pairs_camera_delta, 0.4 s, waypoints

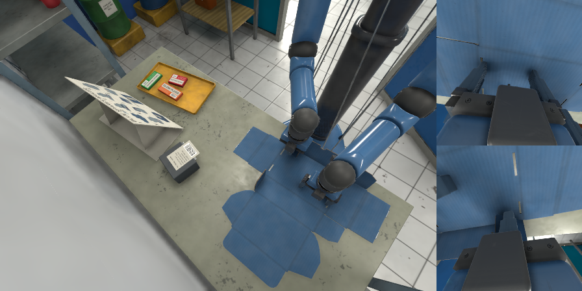R 284 20 815, 13 42 90, -78 -52 35, 0. L 356 174 765, 12 43 90, -77 -53 36, 94. Base. Camera 820, -13 -42 -90

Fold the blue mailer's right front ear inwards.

R: position x=+35 y=+2 z=+8 rotation rx=+0.0 ry=+0.3 rz=-0.1 | L: position x=+4 y=+4 z=+13 rotation rx=+0.5 ry=+0.2 rz=-0.1 grip=+1 | base forward=+0 left=+0 turn_left=+0.0
